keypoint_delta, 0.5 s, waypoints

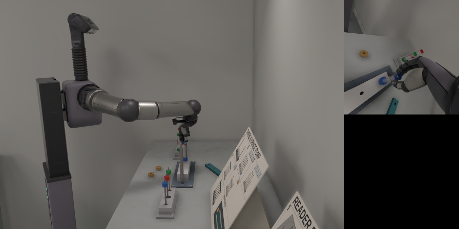R 37 470 1555, 0 100 -1, -29 1 96, 20, tips 12 23 104, 20 56 105, 5 56 105, -9 34 55. Base. Camera 604, -1 21 98, 100 4 0

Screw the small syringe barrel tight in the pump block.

R500500500506500516494500489t500501500i500493500m500490500r500500500 B500500500
